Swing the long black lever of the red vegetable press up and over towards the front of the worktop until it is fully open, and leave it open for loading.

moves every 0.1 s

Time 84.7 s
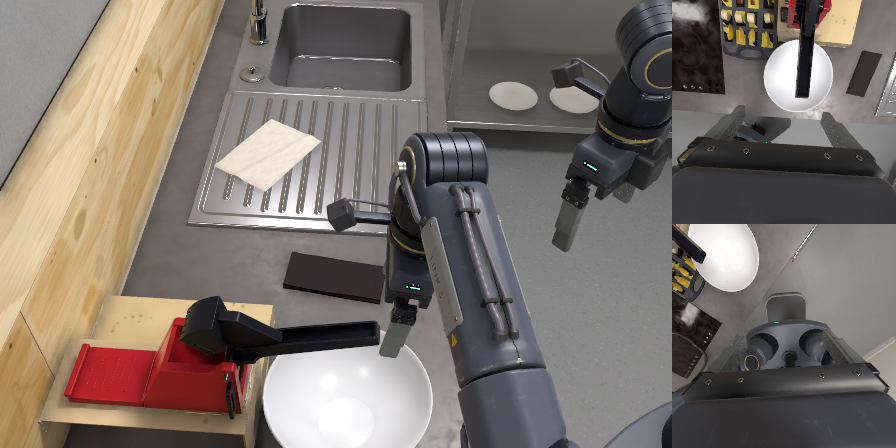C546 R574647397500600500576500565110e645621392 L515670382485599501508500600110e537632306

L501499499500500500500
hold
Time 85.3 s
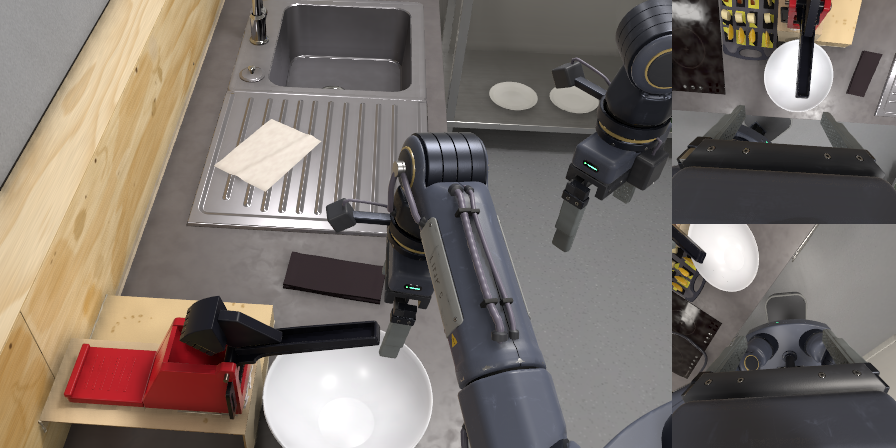C546 R574647397500600500576500565110e645621391 L515670382484599501508500600110e537632306

hold
hold
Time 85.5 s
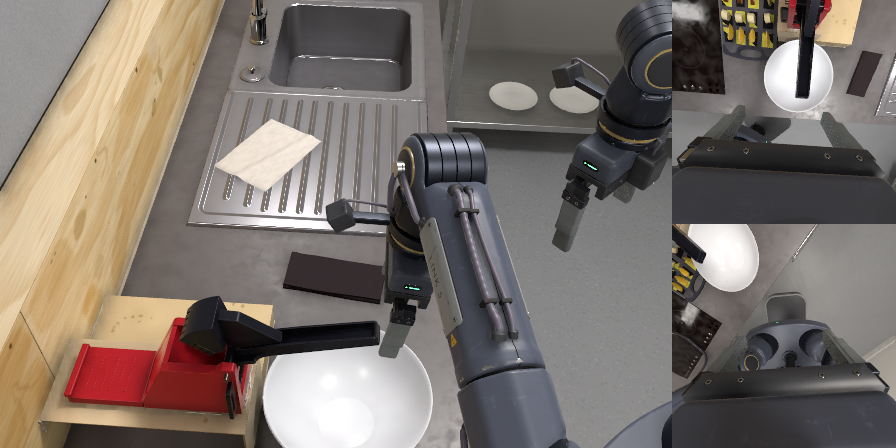C546 R574647397500600500576500565110e645621391 L514670382484599501508500600110e537632306

hold
hold
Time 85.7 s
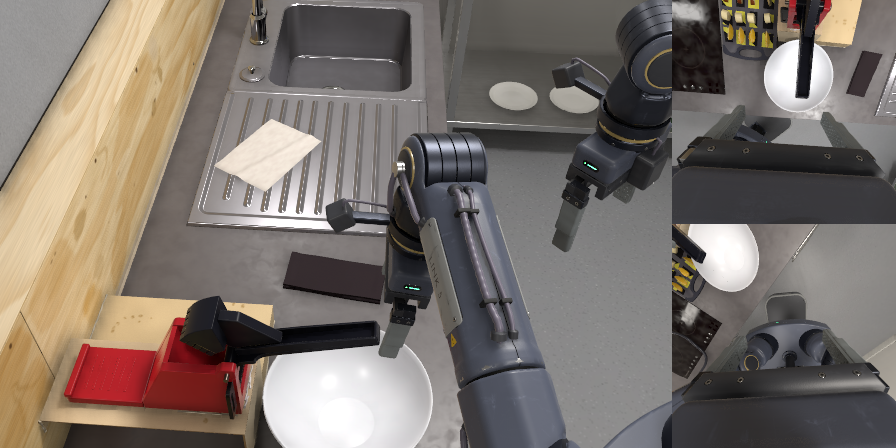C546 R574647397500600500576500565110e645621391 L514670382484599501508500600110e537632306

done
